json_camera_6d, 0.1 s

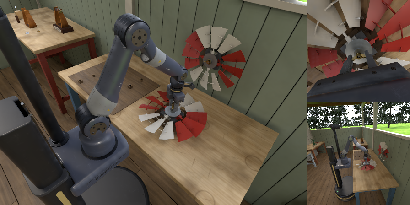R 110 23 1005, -4 74 67, 41 63 -66, 39. Base. Camera 779, 4 -73 -68
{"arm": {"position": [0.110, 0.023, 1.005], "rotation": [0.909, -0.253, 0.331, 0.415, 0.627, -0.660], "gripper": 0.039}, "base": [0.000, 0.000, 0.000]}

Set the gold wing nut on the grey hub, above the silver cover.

{"arm": {"position": [0.110, 0.027, 1.007], "rotation": [0.909, -0.254, 0.330, 0.414, 0.633, -0.654], "gripper": 0.029}, "base": [0.000, 0.000, 0.000]}
